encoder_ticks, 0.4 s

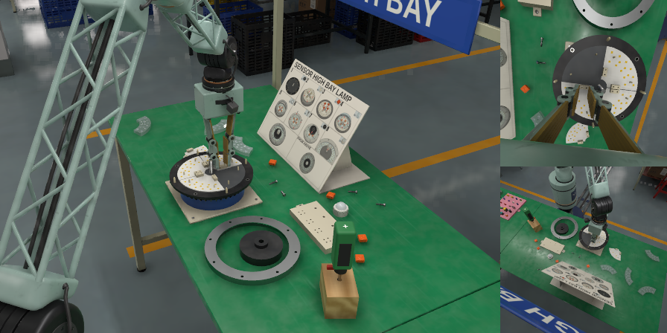R joints 44 40 93 0 47 136, 621 -576 102, 0 1 -100, 0 100 1, 23. Torso joints 34. Camera -592 -102 913, 76 -36 -54, -43 -90 -1
2553,2504,3109,2052,2581,3590,23,34

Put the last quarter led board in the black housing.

2553,2502,3109,2053,2582,3590,36,34
